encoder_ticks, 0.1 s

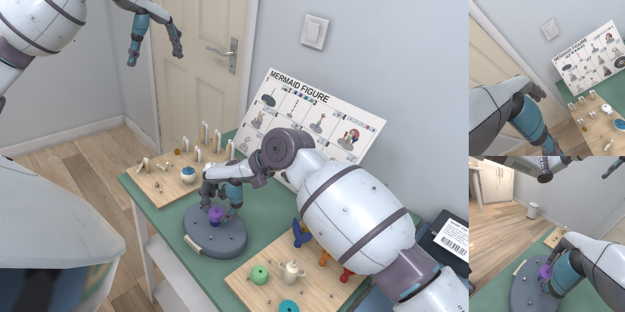R joints 115 19 -77 104 104 -69 -18, 561 190 73, -19 -3 -98, -21 98 1, 16, tips 22 33 153, 23 83 154, 9 56 78. L joints 90 78 -13 105 80 -97 17, 636 562 330, 0 0 -100, -100 0 0, 119, tips 21 14 152, 30 -130 154, 6 -130 154. Torso joints 283. Camera 239 -167 609, 57 56 -60, 74 -67 8
3352,2269,1170,3227,3227,1264,1843,16,22,33,153,23,83,154,9,56,78,3069,2933,1905,3237,2955,941,2241,119,21,14,152,30,-130,154,6,-130,154,283

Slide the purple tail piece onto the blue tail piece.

3353,2269,1171,3227,3227,1264,1843,16,22,32,153,23,84,154,9,56,78,3069,2933,1905,3237,2955,941,2241,119,21,14,152,30,-130,154,6,-130,154,283
